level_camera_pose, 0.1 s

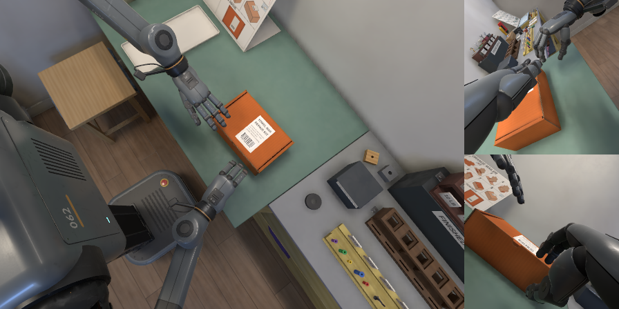R 36 731 112, 42 76 50, 47 -65 59, 46, tips 17 16 124, 26 78 125, 6 78 125, -15 79 121. L -72 682 309, 7 100 -6, -74 9 67, 28, tips 58 -103 74, 33 -143 97, 6 -153 102, -22 -144 97. Base. Camera 1595, 5 97 23, 100 -6 0
R509683278542576550547435559046t500500500i500500500m500500500r500500500 L482671327507600494426509567028t500500500i500500500m500500500r500500500 B500500500

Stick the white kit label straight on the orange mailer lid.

R514680272541577550547436560076t500483500i502516500m500516500r499515500 L474668332507600494426509567028
